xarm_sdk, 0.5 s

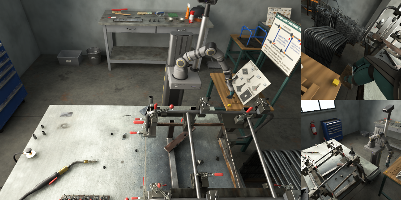R 226 462 126, 2 25 -97, 100 -9 -1, 0, tips 13 32 105, 17 46 104, 4 44 102. Base. Camera 1550 -329 1198, -76 3 -66, 1 100 3
arm.set_servo_cartesian([226.2, 461.9, 126.1, -179.6, -14.4, 84.5])
arm.set_gripper_position(0)
arm.move_thumb(13.2, 32.3, 104.8)
arm.move_index(16.9, 45.5, 104.4)
arm.move_middle(3.9, 43.9, 102.2)
base.move(0.0, 0.0, 0.0)

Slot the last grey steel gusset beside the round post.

arm.set_servo_cartesian([362.1, 346.3, 155.7, -179.6, -14.5, 78.8])
arm.move_thumb(14.0, 46.2, 99.6)
arm.move_index(16.7, 37.7, 101.3)
arm.move_middle(3.3, 37.3, 99.1)
base.move(0.1, 0.0, 0.0)
